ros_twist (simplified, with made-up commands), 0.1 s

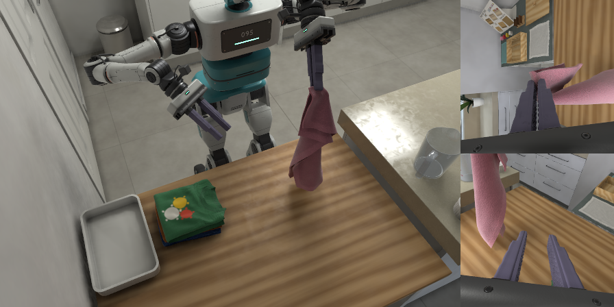R 530 -254 1136, 72 49 -50, 56 -83 0, 34. L 621 -12 1297, 77 -28 -57, -63 -14 -77, 4. Base. Camera 1233 -505 1952, -59 23 -78, 39 92 -2

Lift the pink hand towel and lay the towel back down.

right_twist: {linear: {x: -0.044, y: -0.086, z: -0.001}, angular: {x: 0.00, y: 0.00, z: -0.14}}
right_gripper: {position: 0.034}
left_twist: {linear: {x: -0.002, y: -0.104, z: -0.002}, angular: {x: 0.00, y: 0.03, z: -0.14}}
left_gripper: {position: 0.000}
cmd_vel: {linear: {x: 0.000, y: 0.000}, angular: {z: 0.15}}
